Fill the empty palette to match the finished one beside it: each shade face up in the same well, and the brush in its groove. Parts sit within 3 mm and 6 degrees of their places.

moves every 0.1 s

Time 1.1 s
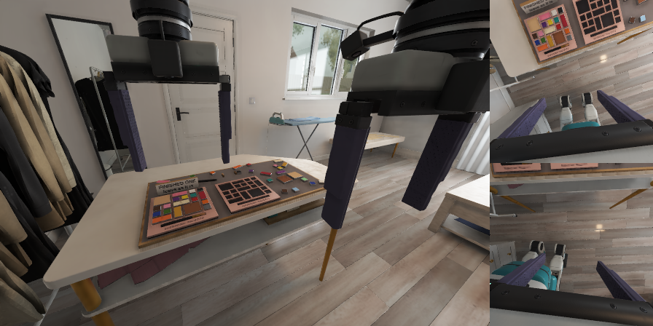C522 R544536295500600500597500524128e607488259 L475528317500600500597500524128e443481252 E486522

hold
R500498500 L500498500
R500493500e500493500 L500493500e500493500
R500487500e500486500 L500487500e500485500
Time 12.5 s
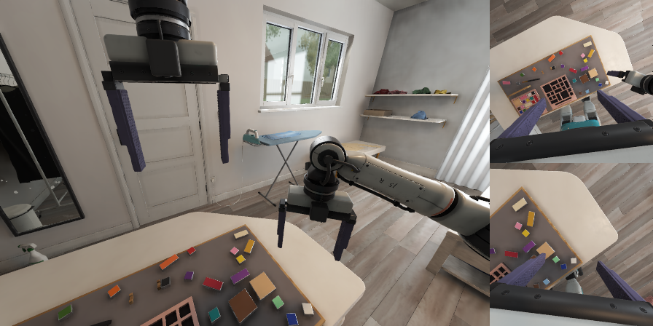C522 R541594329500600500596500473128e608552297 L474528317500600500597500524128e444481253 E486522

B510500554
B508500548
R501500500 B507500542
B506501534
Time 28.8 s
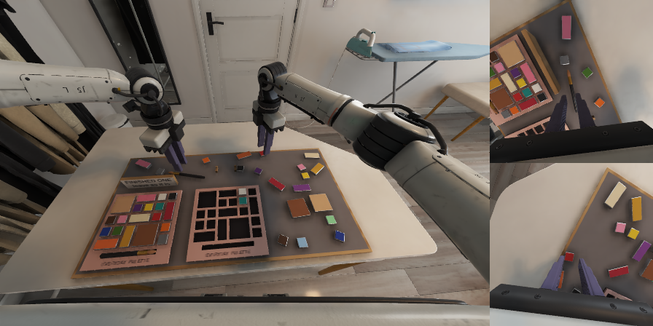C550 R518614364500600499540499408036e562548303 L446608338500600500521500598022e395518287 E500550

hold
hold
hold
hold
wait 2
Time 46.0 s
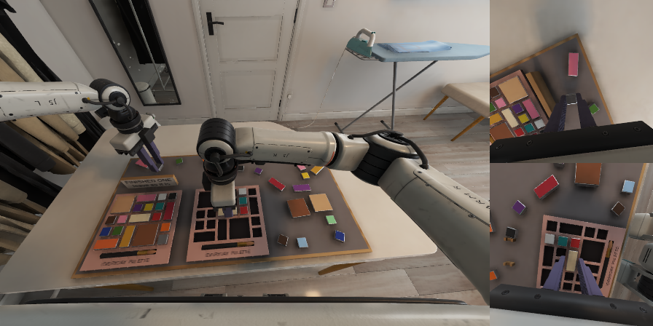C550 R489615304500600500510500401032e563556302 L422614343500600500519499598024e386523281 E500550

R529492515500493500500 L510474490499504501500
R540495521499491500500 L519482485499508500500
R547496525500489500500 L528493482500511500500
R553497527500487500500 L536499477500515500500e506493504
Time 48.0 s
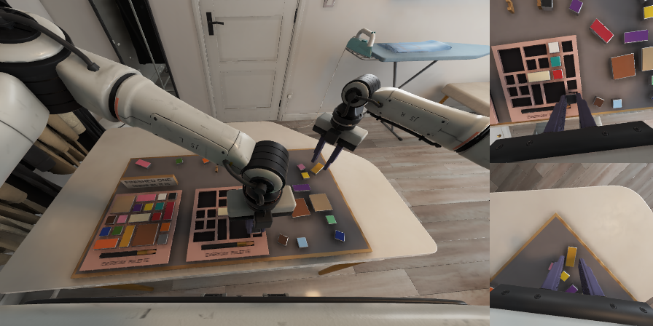C550 R567614345500600500568500427036e612547284 L508615288500600500600500509024e440519302 E500550

hold
hold
hold
hold
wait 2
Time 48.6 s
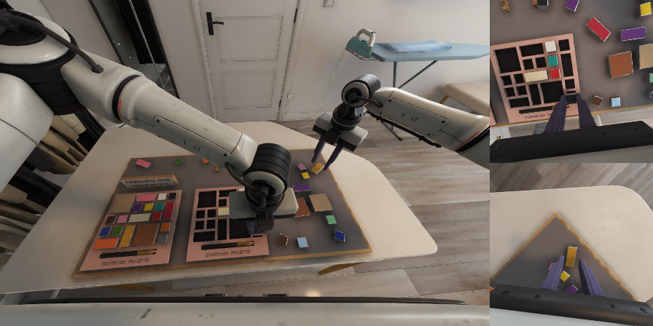C550 R567614345500600500568500427036e612548284 L509615288500600500600500509024e441519302 E500550

R500506501 L500503501
R500513502 L500507501
R500515502 L500508500
R500513501 L500506500
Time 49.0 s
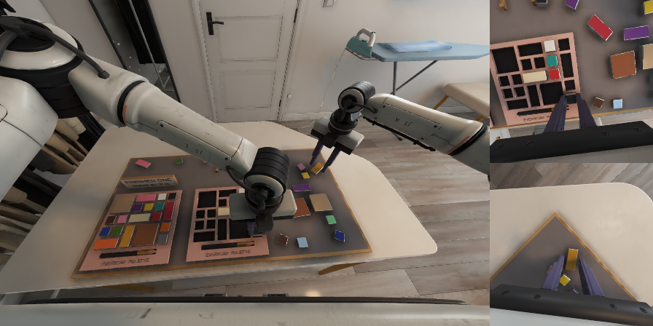C550 R567619346500600500568500427036e611549284 L509618288500600500600500509024e441520302 E500550

R501510500 L500506500
R500507500 L500507499
R500503500 L500505499
hold
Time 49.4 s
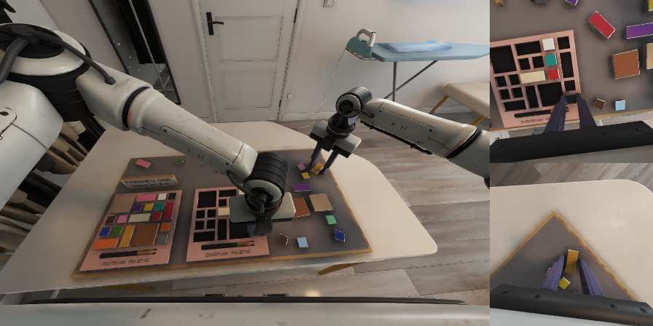C550 R567622346500600500568500427036e611551284 L509620288500600500600500509024e442522303 E500550

hold
hold
R500500500500500500482 L500500500500500500510
L500500500500500500508
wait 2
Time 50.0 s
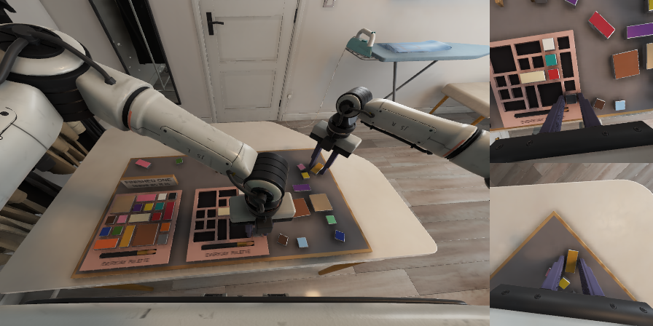C550 R567621346500600500568500427031e611550284 L509620288500600500600500509034e442522303 E500550

hold
hold
L500497500
R500500500500500500492 L500491500
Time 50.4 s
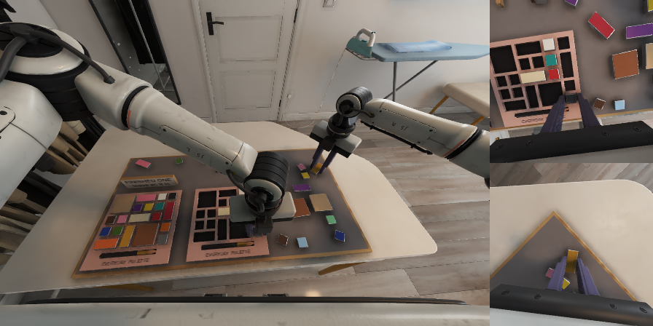C550 R567622346500600500568500427024e611550284 L509619288500600500600500509032e442521303 E500550

R500495500 L499486503
R500487500 L495484507500499500500
R497483498 L490486514500497500504
R493486495500498500500 L485491522500496500500
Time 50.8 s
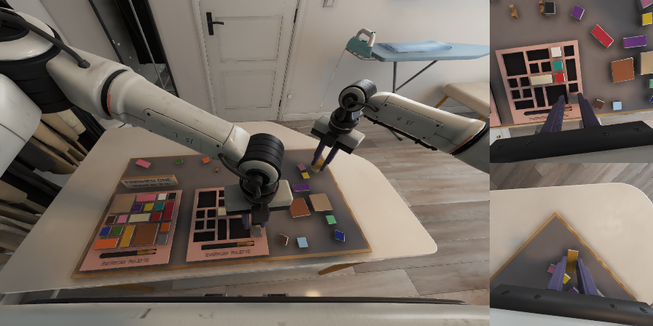C550 R566616345500600500569500427024e611549284 L506613292500600500599500512032e437518302 E500550

R485491490499495500500 L479495531500495500500
R476494485499493500500 L473496538500493501500
R467495479500490500500 L470496543500492501500
R460495473500487500500 L469497546500491500500e473500495
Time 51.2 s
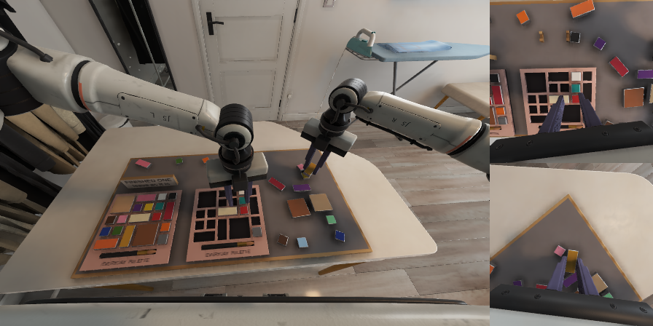C550 R555614337500600500577500437024e610548285 L494611309500600500598500522036e425518301 E500550

R454496470500486500500 L467498547500491500500e476502495
R450497468499485500500 L467499548500491500500e479504495
R449498466499484500500 L467501548500491500500e484505496
R449499466499484500500 L467501548501491500500
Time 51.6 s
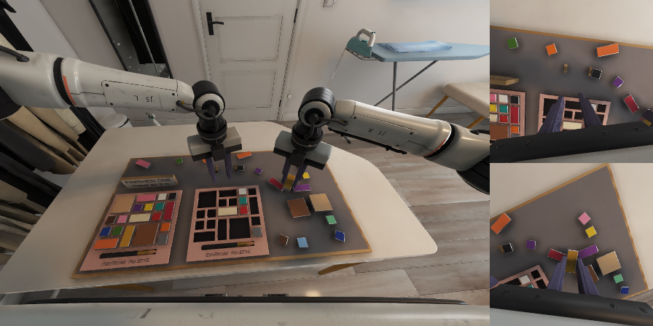C550 R533612323501600500590499457024e603549291 L479611330501600499594500535036e416520298 E500550

R449500466499484501500 L468502547501492501500
R448500466499484501500 L469504544501492501500
R449501466500484501500 L473505540501493500500
R449502466500484500500 L477505534501494500500
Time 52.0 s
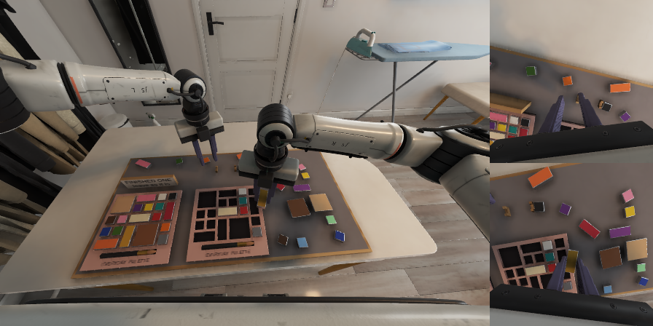C550 R511613308500600500598500480024e587551298 L466613349501600499589500546036e414525299 E500550

R450503467499485500500 L483504526501495501500
R452504469499485501500 L489503517501497501500
R457504472500487501500 L494502510501498500500
R464504476500489501500
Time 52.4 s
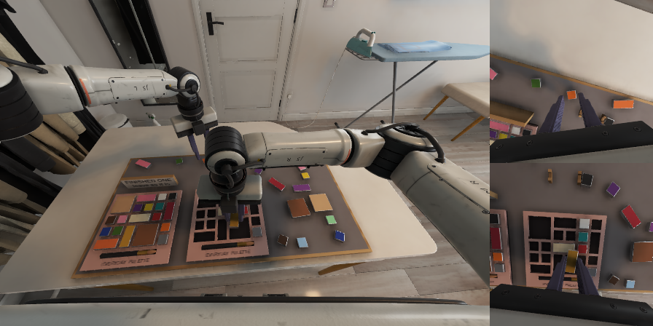C550 R491614294501600500600499501024e567553302 L462614355500600500587500550036e415527300 E500550

R472503482500491501500
R482503488500494501500
R490502493
hold
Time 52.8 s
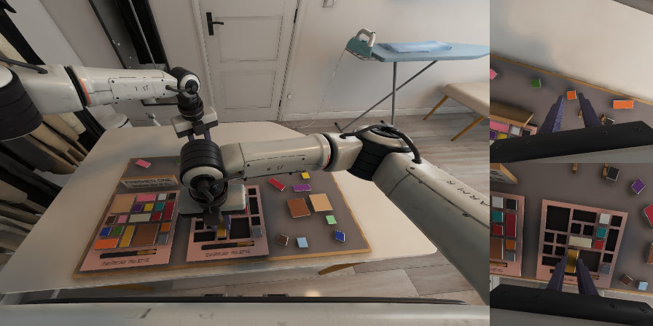C550 R484616290500600500600500508024e558554302 L462614355500600500587500550036e415527300 E500550

hold
hold
R500500500
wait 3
R500504500 L500507500500501500500
R500507500 L500513500
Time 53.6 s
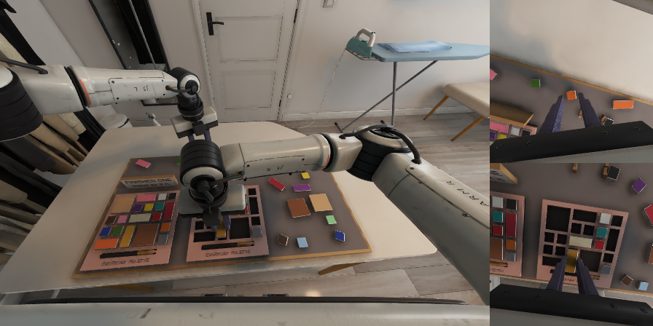C550 R484616290500600500600500508024e558554302 L462615356500600500587500549036e415528300 E500550

R500507500 L500516500500501500500
R500506500 L500513500
R500507500 L500510500
R500507500 L500506500
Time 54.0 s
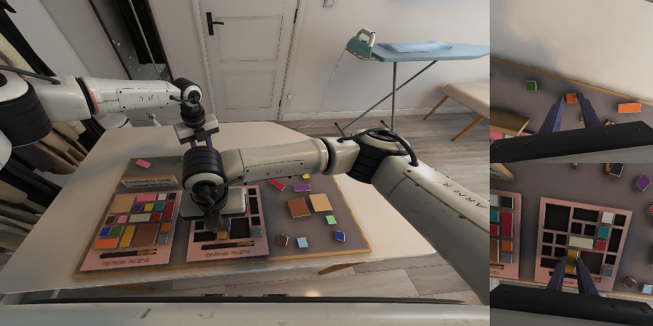C550 R484619290500600500600500508024e558556302 L462621355500600500587500549036e416531300 E500550

R500504500 L500503500
hold
hold
hold
R500500500500499500510 L500500500500500500482
